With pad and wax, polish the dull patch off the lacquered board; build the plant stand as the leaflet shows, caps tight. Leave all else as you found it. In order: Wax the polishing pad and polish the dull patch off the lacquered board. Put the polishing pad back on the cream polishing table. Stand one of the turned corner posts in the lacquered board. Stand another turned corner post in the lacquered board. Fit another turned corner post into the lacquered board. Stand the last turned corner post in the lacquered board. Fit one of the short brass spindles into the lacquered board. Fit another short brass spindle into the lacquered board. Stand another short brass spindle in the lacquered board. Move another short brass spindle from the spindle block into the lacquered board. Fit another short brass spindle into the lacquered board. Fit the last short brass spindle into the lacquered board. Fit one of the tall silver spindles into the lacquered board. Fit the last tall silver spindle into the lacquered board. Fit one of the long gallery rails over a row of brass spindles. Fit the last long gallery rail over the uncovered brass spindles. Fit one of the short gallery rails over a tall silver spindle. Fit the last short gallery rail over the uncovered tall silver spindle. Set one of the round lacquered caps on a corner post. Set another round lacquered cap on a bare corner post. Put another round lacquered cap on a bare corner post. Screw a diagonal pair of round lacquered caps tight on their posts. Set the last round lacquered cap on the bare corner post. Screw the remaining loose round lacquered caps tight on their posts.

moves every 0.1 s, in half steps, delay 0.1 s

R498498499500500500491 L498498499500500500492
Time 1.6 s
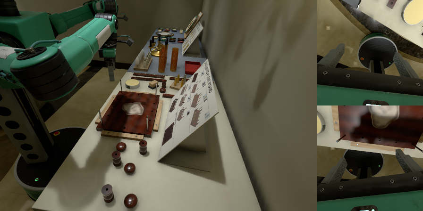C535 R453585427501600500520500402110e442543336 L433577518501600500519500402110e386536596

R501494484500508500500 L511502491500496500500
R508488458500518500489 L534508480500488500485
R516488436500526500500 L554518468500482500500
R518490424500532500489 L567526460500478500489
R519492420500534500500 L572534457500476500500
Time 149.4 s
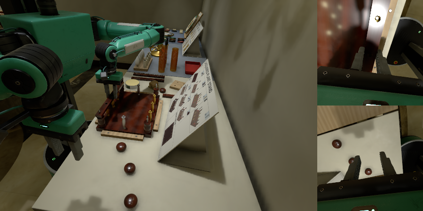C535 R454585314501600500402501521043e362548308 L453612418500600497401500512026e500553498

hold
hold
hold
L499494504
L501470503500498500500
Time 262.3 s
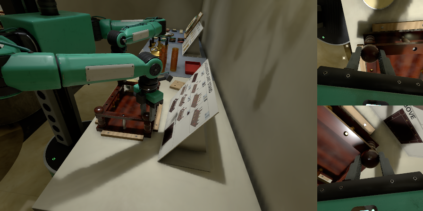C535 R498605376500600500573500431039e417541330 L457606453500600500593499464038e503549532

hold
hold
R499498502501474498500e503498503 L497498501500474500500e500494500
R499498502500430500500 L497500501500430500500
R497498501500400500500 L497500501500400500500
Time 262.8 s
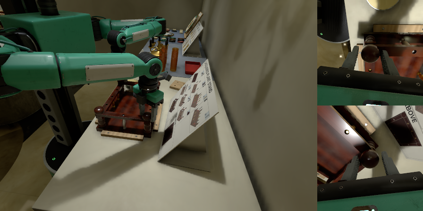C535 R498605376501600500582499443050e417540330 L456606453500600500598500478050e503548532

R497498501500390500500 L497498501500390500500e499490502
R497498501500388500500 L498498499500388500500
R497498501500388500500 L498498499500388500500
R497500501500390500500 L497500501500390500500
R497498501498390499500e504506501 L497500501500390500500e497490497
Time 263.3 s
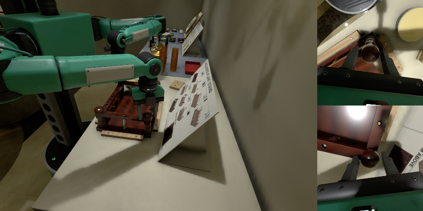C535 R498605376500600500591500541050e417543329 L456606453500600499569500573050e503546531

R497498501498390499500 L498498499500390500500
R497498501500390500500 L498496499500388500500
R497498501500390500500 L497498501502388501500
R498498499500390500500 L500500500502390501500e499490497
R497498501500390500500 L500500500500390500500
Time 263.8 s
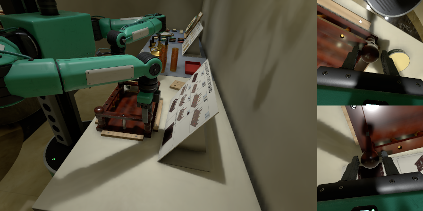C535 R498605376500600500511500599050e417545329 L456606453500600500472500596050e503544531

R497498501500388500500e502506501 L500498500501390498500
R497498501500388500500 L499498502500390500500
R500498500500388500500 L499498502500388500500e497488501
R499498502500390500500 L499498502500388500500
R499496502500390500500 L500498500500388500500
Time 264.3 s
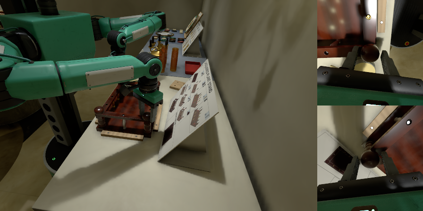C535 R498605376500600500419500559050e417547328 L457606453500600500403500524050e502541531

R497498501500388500500e505502504 L500498500500390500500
R498498499500388500500 L499498502500390500500e497488501
R499498502500390500500 L499498502500390500500
R499498502500388500500 L499498502500388500500
R499500502500388500500 L499500502500388500500e497488501
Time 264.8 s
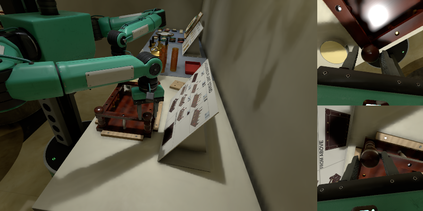C535 R498605376500600500408500460050e417547328 L457606453500600500430500428050e502537531

R500498500500390500500 L497498503500388500500
R497498501498390499500 L497498503500388500500
R497498501498388499500 L497498503500390500500
R499498502500388500500 L499498502500390500500e496484501
R499498502500388500500 L497500501500388500500
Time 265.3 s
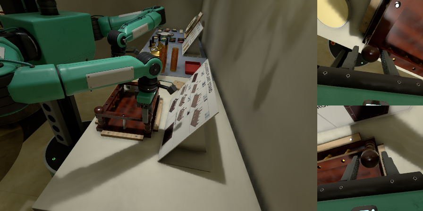C535 R498605376501600499489500401050e417550328 L457606453500600500528500404050e501534531

R499498502500416500500 L497500501500414500500
R499498502500460500500 L497498501500460500500
hold
R497498501
R497498501500500500460 L497500501500500500460
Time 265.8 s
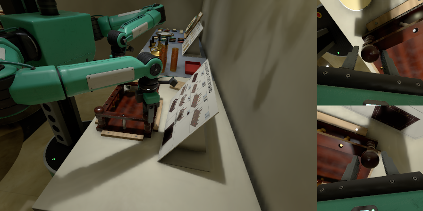C535 R498605376501600500537500407050e417551328 L457606453500600500570500429050e500532531

R497498501500500500460 L497500501500500500460
R497498501500500500460 L499498502501500498460
R498498499500500500490 L499498502500500500490
R498498499498526499490e503492503 L499498502500526500490
R498498499500570500490 L499498502500570500490
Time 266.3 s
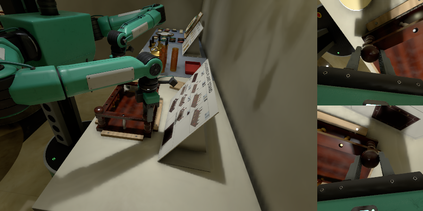C535 R498605376501600500535500406038e417551328 L457606453500600500568500427039e501532531

R498498499500600500500 L499498502500600500500e503510503
R498498499500610500500 L499498502500610500500
R497498501500612500500 L499498502498612499500
R497498501500612500500 L499498502498612499500
R496498501500610500500e501494503 L499498502500610500500e502510501
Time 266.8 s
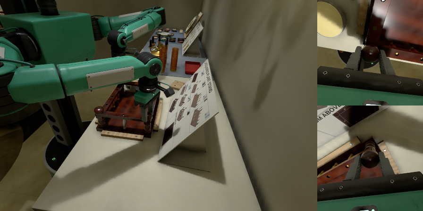C535 R498605376501600500445500417038e417549328 L457606453500600500481500402039e501535531

R496498501500610500500 L497498501500610500500
R497498501500612500500 L497498501498612499500
R497498501500612500500 L497498501498612499500
R497498503500612500500e501494503 L497498501500612500500e503512499
R497498503500612500500 L497498501500610500500
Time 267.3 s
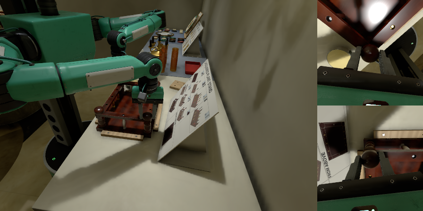C535 R498605376500600499400500505038e417548328 L457606452500600500406500467039e502539531

R497498503500612500500 L497498501500610500500
R499498504500610500500 L497498501500612500500e502510501
R499498504501610498500 L497498501500612500500
R499498502501612498500e503492503 L497498501500612500500
R499498502500612500500 L497498501500610500500
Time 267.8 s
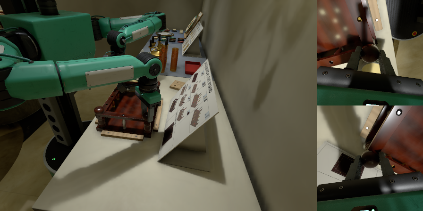C535 R497605376500600500455500589038e417547328 L456606452500600500424501565039e503541531

R499498502500610500500 L497498501500610500500e502512501
R501498503500610500500 L497498501500612500500
R501498503500612500500 L497498501500612500500e501508503
R501498503501612498500 L497498501500612500500
R502498501501612498500e503494503 L497498501500612500500
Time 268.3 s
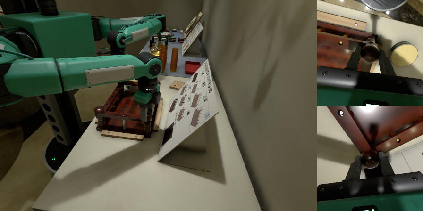C535 R497605376500600500554500584038e417545329 L456606453501600500518500598039e503544531

R502498501500612500500 L497498501500612500500
R502498501500610500500 L497498501500610500500e501508503
R500498500500612500500 L497498501500612500500
R500498500498612499500e504488506 L497498501500612500500
R500498500498610499500 L497498501500610500500
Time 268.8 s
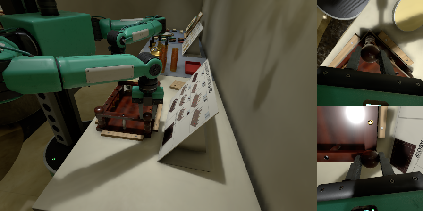C535 R498605377500600500600500495038e417543329 L456606453501600500594500534039e503547531

R500498500500610500500 L497498501500610500500e501506503
R500498500501588498500 L497498501500588500500
R498498499500544500500 L497498501500544500500
hold
hold
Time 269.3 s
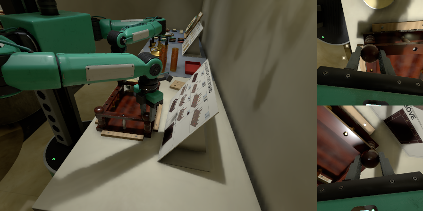C535 R498605377500600500572500431038e417540330 L457606453501600500593499464039e503548532

R498498499500500500512 L497498501500500500511
hold
hold
hold
R499498502500492500500 L499498502500492500500
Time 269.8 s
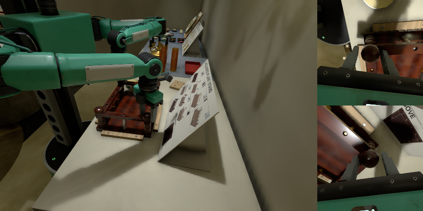C535 R498605376500600500572500431050e417540330 L456606453500600500593499464050e503548531

R499498502500454500500 L497498501500462500500
R497498501500416500500 L497500501500428500500
R497498501500398500500 L497500501500412500500e499492502
R497498501500396500500 L497498501500410500500
R497498501499396497500e504506501 L497498501500412500500
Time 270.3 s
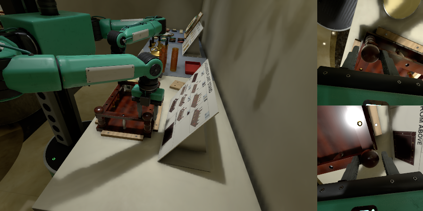C535 R498605376500600500599500487050e417542329 L456606453500600500599500517050e503547532

R497498501499394497500 L497500501500410500500
R497498501500396500500 L498500499500410500500
R497498501499396502500 L498498499500410500500
R499498502500396500500 L498498499500410500500e499492497
R499498502500394500500 L497498501500410500500
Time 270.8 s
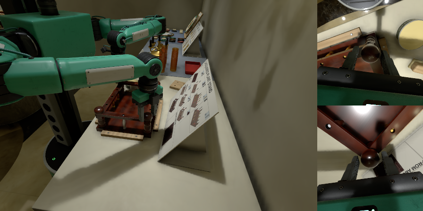C535 R498605376500600500566500575050e417544329 L456606453500600499552500585050e503546531

R497498501500394500500 L497498501500410500500
R497498501500396500500 L499500502502410501500e498492499
R497498501500396500500e500506500 L500498500502412501500
R498498499500396500500 L500498500501412498500
R498498499501396498500 L498498499501410498500
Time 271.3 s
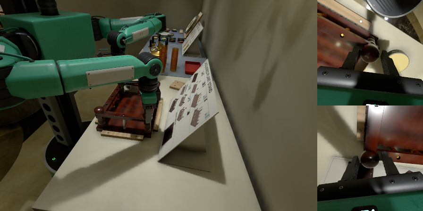C535 R498605376500600500473500596050e417546329 L456606453500600500471500596050e503543531

R497500501500394500500 L497498501500408500500
R497498501500394500500e505500504 L500498500500410500500
R499498502500396500500 L499498502500410500500e499488504
R499496502500396500500 L499498502500410500500
R497498501500402500500 L500498500500416500500
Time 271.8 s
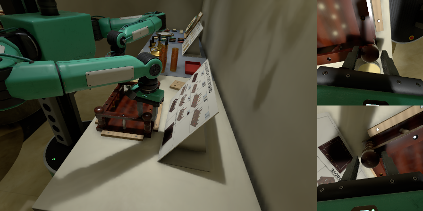C535 R498605376500600500405500530050e417547328 L456606453500600500409500540050e502541531

R497498501500438500500 L500500500500448500500
hold
hold
R499498502500500500460 L497498501498500499460
R499498502500500500460 L497498501498500499460
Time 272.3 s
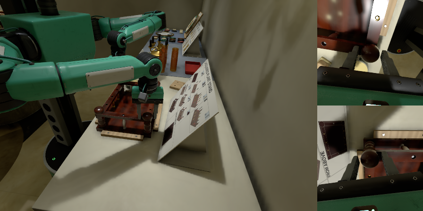C535 R498605376500600500400500493050e417548328 L457606452500600500401500510046e502540531

R497498501500500500460 L499498502500500500461
R497498501500500500490
R497498501500508500490 L499498502500506500500
R497498501500544500490 L497498501500534500500
R497498501500580500500 L497498501500564500500
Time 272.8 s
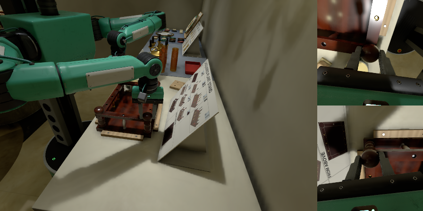C535 R498605376500600500400500500038e417548328 L456606452500600499401500515039e502540531

R497498501500596500500 L497498501500576500500e501508498
R497498501500600500500 L497498501500580500500
R497498501500602500500 L497498501500580500500
R497498501500602500500e503492503 L497500501500578500500e500506500
R497498501500600500500 L497500501500580500500
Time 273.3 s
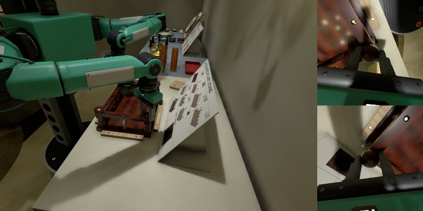C535 R498605376500600500439500579038e417547328 L456606452500600500435500576039e503543531

R499498502500600500500 L497500501500580500500
R499498502500600500500 L497500501500580500500
R499498502500602500500 L497500501500580500500e502508501
R499498502500602500500 L497498501500582500500
R499498502500602500500 L497498501500582500500
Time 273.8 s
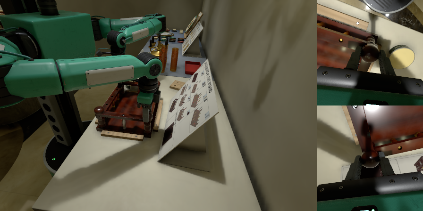C535 R498605376500600500528500596038e417545329 L456606453500600500504500600039e503544531

R499498502500602500500e503492503 L497498501500582500500e501506503
R499498502500596500500 L499500502498576499500
R499498502500562500500 L497500501500548500500
L497498501500520500500
hold
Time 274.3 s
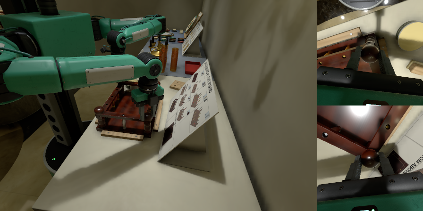C535 R498605376500600500585500553038e417544329 L456606453500600500558500582039e503546531

hold
R499498502498548499500 L500498500500548500500
R499498502498586499515 L500498500500586500515e501506503
R499498502501564498500 L498498499498566499500
R499498502501526498500 L497498501
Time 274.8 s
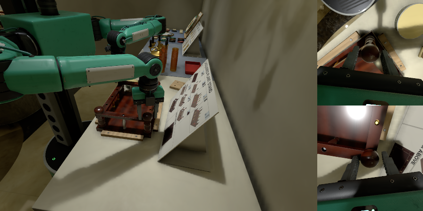C535 R498605376500600499598500519053e417543329 L456606453501600500584499555053e503546531

R497498501500506500500 L497498501500506500500
R497498501
L499500502
hold
hold
R497494501 L497494501
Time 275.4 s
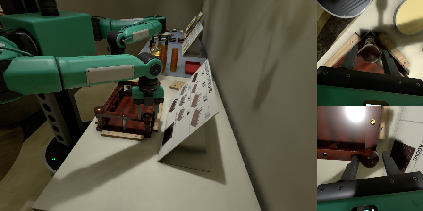C535 R498605376500600500599500513053e417543329 L456606453501600500587500550053e503546531

R497472501 L497468501
R496450499 L500446506500498500500
R481442487500504500500 L509450529500486500500
R463446472500508500500e463474479 L522468552500472500500
R447452458500510500500e445476468 L530484566500466500500
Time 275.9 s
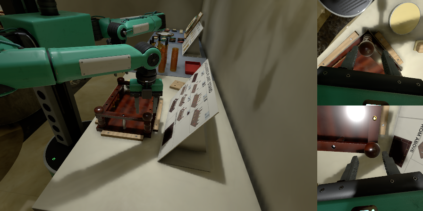C535 R495595374500600500599500511053e415540328 L458597457501600500583500556053e502542535

R437462450500512500500 L533492571500464500500
R432470447500512500500 L534494573500464500500
R432470445500510500500 L534494573500464500500e466504598
R437476449499510502500 L534498573500466500500e461506594
R442482454499508502500 L536498574500466500500e456512591
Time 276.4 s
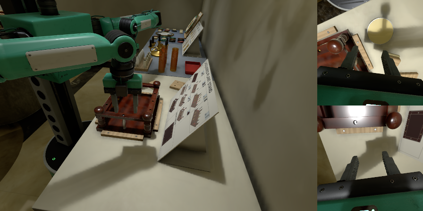C535 R478586360501600500600499501053e396536318 L467596476500600499559500581053e496542561

R450490461500506500500 L537498576502464501500e452514589
R460498469 L536498578502464501500e446514587
R477500481 L538500581501464498500
R491498495499500502500 L539500583501464498500
L540502586500466500500
